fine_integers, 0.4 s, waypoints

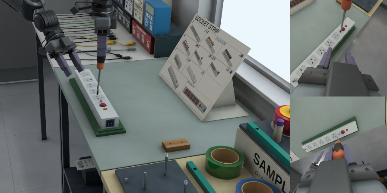R 205 -140 243, 0 0 -100, -56 -83 0, 32. L 179 -9 131, 12 -70 -71, -99 -17 0, 46. Base. Camera -618 -1310 786, 59 67 -44, 77 -64 5
20524,-13994,24306,-30002,9190,36,3229,17893,-894,13100,19233,-16286,8000,4563,0,0,0

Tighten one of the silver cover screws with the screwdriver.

20432,-14243,23773,-30078,8927,34,18,17868,-867,13119,19238,-16289,8001,4563,6,-3,0
